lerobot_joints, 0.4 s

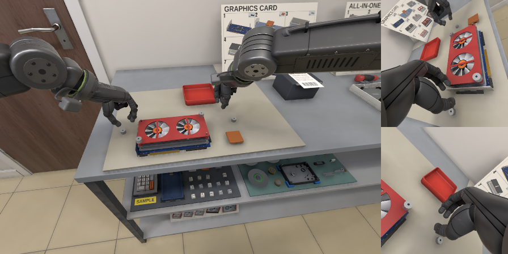R joints 134 44 -126 116 82 -57 68, 520 -159 88, -1 0 -100, 100 8 -1, 18, tips 13 25 104, 20 56 105, 5 55 104, -8 34 55, -18 33 50. L joints 122 52 -111 114 107 -51 3, 479 118 89, 0 2 -100, -56 83 2, 22, tips 12 -22 104, 20 -57 105, 5 -57 105, -8 -34 56, -18 -33 50. Torso joints 534. Base. Camera 134 -11 387, 70 -10 -71, -14 -99 0
{"right_j1.pos": 134.1, "right_j2.pos": 44.3, "right_j3.pos": -126.2, "right_j4.pos": 115.7, "right_j5.pos": 82.1, "right_j6.pos": -57.4, "right_j7.pos": 68.0, "right_grip.pos": 23, "right_thumb_x.pos": 12.8, "right_thumb_y.pos": 24.7, "right_thumb_z.pos": 103.6, "right_index_x.pos": 19.6, "right_index_y.pos": 56.0, "right_index_z.pos": 104.7, "right_middle_x.pos": 5.2, "right_middle_y.pos": 54.9, "right_middle_z.pos": 104.5, "right_ring_x.pos": -8.4, "right_ring_y.pos": 33.8, "right_ring_z.pos": 54.8, "right_little_x.pos": -18.0, "right_little_y.pos": 33.0, "right_little_z.pos": 49.8, "left_j1.pos": 121.6, "left_j2.pos": 51.7, "left_j3.pos": -110.8, "left_j4.pos": 113.9, "left_j5.pos": 107.0, "left_j6.pos": -50.7, "left_j7.pos": 3.2, "left_grip.pos": 27, "left_thumb_x.pos": 12.3, "left_thumb_y.pos": -22.4, "left_thumb_z.pos": 104.0, "left_index_x.pos": 20.2, "left_index_y.pos": -56.8, "left_index_z.pos": 105.3, "left_middle_x.pos": 5.4, "left_middle_y.pos": -56.5, "left_middle_z.pos": 105.1, "left_ring_x.pos": -8.4, "left_ring_y.pos": -33.8, "left_ring_z.pos": 55.7, "left_little_x.pos": -17.9, "left_little_y.pos": -32.7, "left_little_z.pos": 50.3, "t1.pos": 533.6, "forward.pos": 0.0, "left.pos": 0.0, "turn_left.pos": 0.0}

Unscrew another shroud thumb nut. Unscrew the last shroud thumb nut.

{"right_j1.pos": 136.2, "right_j2.pos": 20.4, "right_j3.pos": -128.3, "right_j4.pos": 107.5, "right_j5.pos": 92.2, "right_j6.pos": -76.3, "right_j7.pos": 114.1, "right_grip.pos": 27, "right_thumb_x.pos": 12.9, "right_thumb_y.pos": 22.0, "right_thumb_z.pos": 104.7, "right_index_x.pos": 19.4, "right_index_y.pos": 57.4, "right_index_z.pos": 105.8, "right_middle_x.pos": 5.2, "right_middle_y.pos": 56.7, "right_middle_z.pos": 105.5, "right_ring_x.pos": -8.4, "right_ring_y.pos": 33.9, "right_ring_z.pos": 55.8, "right_little_x.pos": -17.9, "right_little_y.pos": 32.5, "right_little_z.pos": 50.4, "left_j1.pos": 108.8, "left_j2.pos": 45.5, "left_j3.pos": -97.6, "left_j4.pos": 101.5, "left_j5.pos": 132.7, "left_j6.pos": -68.9, "left_j7.pos": -52.8, "left_grip.pos": 26, "left_thumb_x.pos": 12.1, "left_thumb_y.pos": -22.3, "left_thumb_z.pos": 104.0, "left_index_x.pos": 20.2, "left_index_y.pos": -56.7, "left_index_z.pos": 105.4, "left_middle_x.pos": 5.4, "left_middle_y.pos": -56.5, "left_middle_z.pos": 105.1, "left_ring_x.pos": -8.4, "left_ring_y.pos": -33.8, "left_ring_z.pos": 56.1, "left_little_x.pos": -17.8, "left_little_y.pos": -32.7, "left_little_z.pos": 50.4, "t1.pos": 533.0, "forward.pos": 0.1, "left.pos": 0.0, "turn_left.pos": 0.0}
